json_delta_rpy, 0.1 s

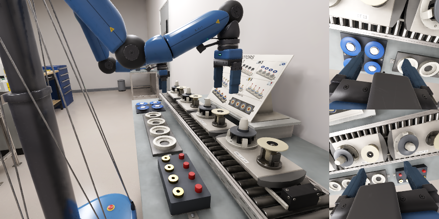R 598 -232 203, 2 0 -100, 0 -100 0, 94. L 474 301 99, 0 0 -100, 0 -100 0, 94. Base. Camera 282 -776 322, 17 93 -31, 98 -19 -3

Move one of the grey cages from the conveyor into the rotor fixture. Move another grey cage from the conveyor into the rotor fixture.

{"right": {"position": {"x": 1.5, "y": -7.7, "z": -4.1}, "rotation": {"roll": 0.1, "pitch": 0.5, "yaw": 0.5}}, "left": {"position": {"x": 12.5, "y": -9.4, "z": 7.9}, "rotation": {"roll": 0.0, "pitch": 0.0, "yaw": 0.5}}}
